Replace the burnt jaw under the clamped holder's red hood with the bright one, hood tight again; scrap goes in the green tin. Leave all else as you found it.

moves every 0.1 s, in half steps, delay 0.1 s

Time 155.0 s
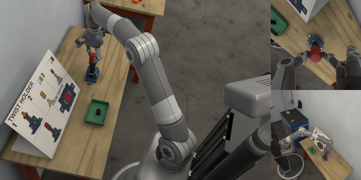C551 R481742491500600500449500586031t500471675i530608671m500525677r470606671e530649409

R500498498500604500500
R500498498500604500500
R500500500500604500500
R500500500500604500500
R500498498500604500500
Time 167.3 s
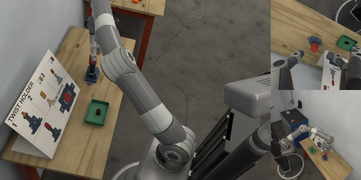C551 R487718489500600500522501403079t500448676i530618663m500550678r470622659e512654393

R542478494i500505496
R514492498
hold
hold
Ri500502498
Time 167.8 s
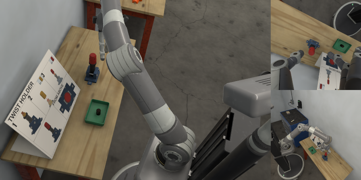C551 R496713488500600500522500403079t500448676i530623658m500550678r470625657e516649391

hold
hold
hold
Ri500503497
hold
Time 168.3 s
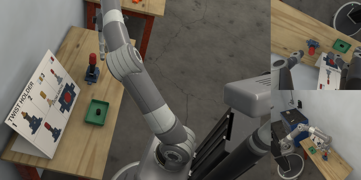C551 R496713488500600500522500403079t500448676i530623659m500550678r470624657e516649391

hold
hold
hold
hold
hold
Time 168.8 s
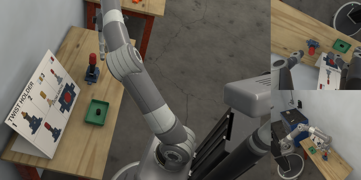C551 R496713488500600500522500403079t500448676i530622659m500550678r470624657e516649391

done
